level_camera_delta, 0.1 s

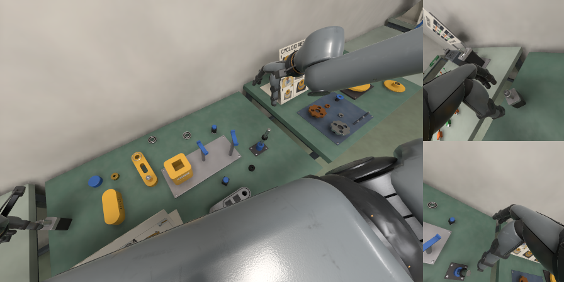R 196 373 442, 0 100 0, -34 0 94, 96, tips 17 -13 122, 29 106 123, 6 107 125, -13 40 67. L -593 552 17, 1 100 -1, 100 0 5, 58, tips 17 -10 124, 27 -84 125, 6 -84 125, -13 -40 67. Base. Camera 715, 0 85 53, 100 0 0

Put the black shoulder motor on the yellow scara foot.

R500500500t500500500r500500500 L494506511500504500499t500500500i500500500m500501500r500500500 B500500500
